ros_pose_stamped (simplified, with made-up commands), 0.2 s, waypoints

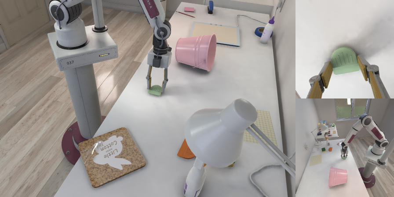R 421 288 28, 12 -12 -99, 71 71 0, 58. Camera 1178 -141 747, -66 33 -68, 44 90 2
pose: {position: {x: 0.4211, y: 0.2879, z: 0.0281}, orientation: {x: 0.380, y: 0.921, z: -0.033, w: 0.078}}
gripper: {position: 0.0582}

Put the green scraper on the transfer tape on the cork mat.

pose: {position: {x: 0.4323, y: 0.2751, z: 0.0632}, orientation: {x: 0.380, y: 0.921, z: -0.033, w: 0.078}}
gripper: {position: 0.0525}
